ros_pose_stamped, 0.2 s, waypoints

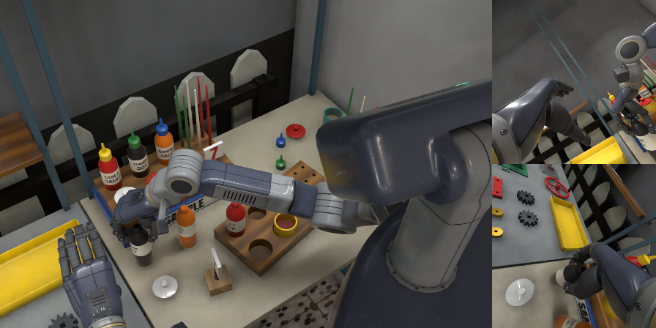R 576 -61 94, 0 0 -100, 87 50 0, 36, tips 15 20 124, 24 71 125, 6 71 125, -9 40 64, -21 39 58. L 508 80 254, 75 -44 -50, -43 25 -87, 96, tips 15 12 123, 21 -106 124, 4 -106 125, -13 -107 122, -28 -104 102. Base. Camera 2 336 1070, 39 -54 -75, -81 -59 0
right_pose: {position: {x: 0.5758, y: -0.0612, z: 0.0941}, orientation: {x: 0.501, y: 0.865, z: 0.000, w: 0.001}}
right_gripper: {position: 0.0357}
right_thumb: {thumb_x: 0.0152, thumb_y: 0.0200, thumb_z: 0.1242}
right_index: {index_x: 0.0236, index_y: 0.0709, index_z: 0.1252}
right_middle: {middle_x: 0.0061, middle_y: 0.0705, middle_z: 0.1252}
right_ring: {ring_x: -0.0095, ring_y: 0.0401, ring_z: 0.0644}
right_little: {little_x: -0.0211, little_y: 0.0388, little_z: 0.0579}
left_pose: {position: {x: 0.5076, y: 0.0801, z: 0.2543}, orientation: {x: -0.432, y: 0.750, z: -0.434, w: 0.250}}
left_gripper: {position: 0.0960}
left_thumb: {thumb_x: 0.0150, thumb_y: 0.0120, thumb_z: 0.1231}
left_index: {index_x: 0.0211, index_y: -0.1057, index_z: 0.1242}
left_middle: {middle_x: 0.0040, middle_y: -0.1063, middle_z: 0.1253}
left_ring: {ring_x: -0.0125, ring_y: -0.1069, ring_z: 0.1216}
left_little: {little_x: -0.0281, little_y: -0.1044, little_z: 0.1022}
base: {forward: 0.0000, left: 0.0000, turn_left: 0.000}

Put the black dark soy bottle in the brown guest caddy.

right_pose: {position: {x: 0.5758, y: -0.0620, z: 0.1206}, orientation: {x: 0.497, y: 0.868, z: 0.000, w: -0.002}}
right_gripper: {position: 0.0207}
right_thumb: {thumb_x: 0.0170, thumb_y: 0.0411, thumb_z: 0.1191}
right_index: {index_x: 0.0228, index_y: 0.0612, index_z: 0.1225}
right_middle: {middle_x: 0.0061, middle_y: 0.0611, middle_z: 0.1217}
right_ring: {ring_x: -0.0095, ring_y: 0.0401, ring_z: 0.0615}
right_little: {little_x: -0.0200, little_y: 0.0393, little_z: 0.0550}
left_pose: {position: {x: 0.5078, y: 0.0798, z: 0.2552}, orientation: {x: -0.432, y: 0.750, z: -0.434, w: 0.250}}
left_middle: {middle_x: 0.0040, middle_y: -0.1062, middle_z: 0.1253}
base: {forward: 0.0009, left: 0.0002, turn_left: 0.000}
